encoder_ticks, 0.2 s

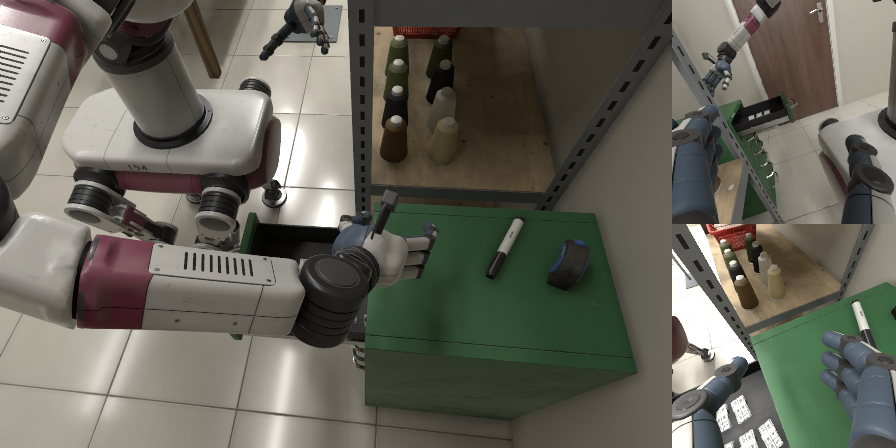R joints 160 86 24 98 -28 -48 -6, 580 -388 214, 30 74 -60, 93 -38 0, 77, tips 0 -48 145, 23 47 147, 0 47 147, -23 47 147. L joints 109 62 37 125 22 -39 -102, 342 88 190, -12 -99 -7, -92 14 -36, 126, tips 0 76 145, 23 -74 147, 0 -74 147, -23 -74 147. Torso joints 46. Camera 560 -707 747, -11 52 -85, 99 11 -6
3871,3030,2323,3164,1727,1496,1981,77,0,-48,145,23,47,147,0,47,147,-23,47,147,3283,2754,2468,3473,2303,1605,890,126,0,76,145,23,-74,147,0,-74,147,-23,-74,147,46

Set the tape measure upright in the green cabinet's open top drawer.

3928,3106,2389,3202,1611,1446,2083,77,0,-48,145,23,47,147,0,47,147,-23,47,147,3305,2778,2479,3496,2276,1621,898,126,0,76,145,23,-74,147,0,-74,147,-23,-74,147,27
